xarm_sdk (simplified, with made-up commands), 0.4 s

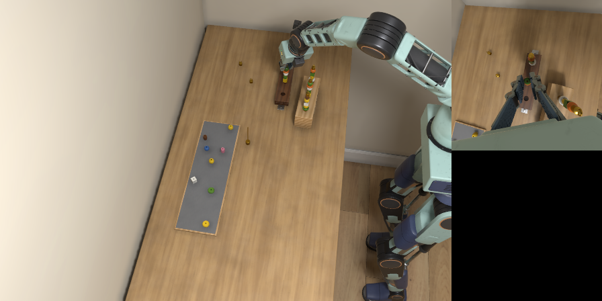R 546 -293 109, 18 -39 -90, -91 -41 -1, 17. Base. Camera 483 1000 1468, 13 -55 -83, -98 -18 -3
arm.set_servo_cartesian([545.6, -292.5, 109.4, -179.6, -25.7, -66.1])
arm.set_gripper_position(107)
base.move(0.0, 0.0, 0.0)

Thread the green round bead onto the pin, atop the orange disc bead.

arm.set_servo_cartesian([545.6, -292.4, 109.4, -179.4, -25.4, -66.2])
arm.set_gripper_position(157)
